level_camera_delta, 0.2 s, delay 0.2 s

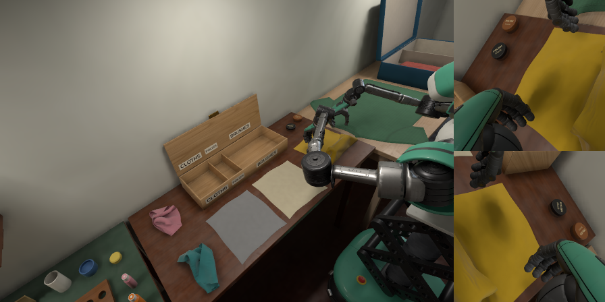R 496 796 1041, 24 96 -11, -87 27 41, 47, tips 15 16 125, 21 78 125, 4 78 125, -12 78 122, -28 81 109. L 341 799 904, 6 96 -27, 22 -28 -94, 47, tips 14 -16 124, 21 -78 125, 4 -78 125, -13 -78 122, -28 -80 109. Base. Camera 1692, -10 65 75, 99 15 0

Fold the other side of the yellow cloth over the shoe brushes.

R500497502501500502503t500498500i500501500m500501500r500501500l500501500 L499497501502500500503t500502500i500499500m500499500r500499500l500498500 B500500500
